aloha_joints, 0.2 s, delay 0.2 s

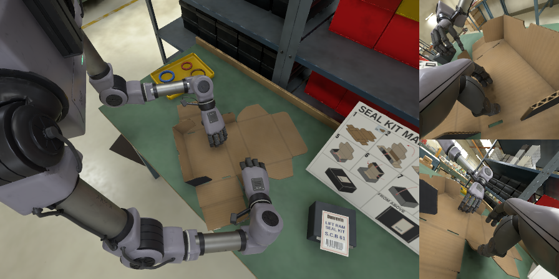R joints 7 17 63 -92 81 73, 432 -160 76, 10 52 -85, 14 83 53, 55, tips 14 10 124, 23 79 126, 5 80 125, -14 80 122, -35 80 110. L joints -2 -2 86 -145 83 90, 362 55 17, 0 0 -100, -8 100 0, 51, tips 15 -13 125, 23 -78 125, 5 -79 125, -14 -80 122, -35 -80 109. Torso joints 617. Base. Camera 275 -452 841, 8 52 -85, 96 -26 -6
[-0.028, -0.029, 1.501, -2.524, 1.446, 1.579, 0.53, 0.015, -0.013, 0.125, 0.023, -0.078, 0.125, 0.005, -0.079, 0.125, -0.014, -0.080, 0.122, -0.035, -0.080, 0.109, 0.122, 0.289, 1.099, -1.599, 1.418, 1.266, 0.57, 0.014, 0.010, 0.124, 0.023, 0.079, 0.126, 0.005, 0.080, 0.125, -0.014, 0.080, 0.122, -0.035, 0.080, 0.110, 0.617, 0.000, 0.000, 0.000]

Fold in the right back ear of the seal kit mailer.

[-0.034, -0.029, 1.483, -2.537, 1.426, 1.570, 0.54, 0.015, -0.019, 0.124, 0.024, -0.085, 0.125, 0.005, -0.086, 0.127, -0.014, -0.080, 0.122, -0.035, -0.080, 0.109, 0.104, 0.275, 1.162, -1.638, 1.400, 1.321, 0.35, 0.019, 0.032, 0.122, 0.024, 0.080, 0.125, 0.005, 0.080, 0.125, -0.014, 0.079, 0.122, -0.035, 0.079, 0.109, 0.616, 0.000, 0.000, 0.000]
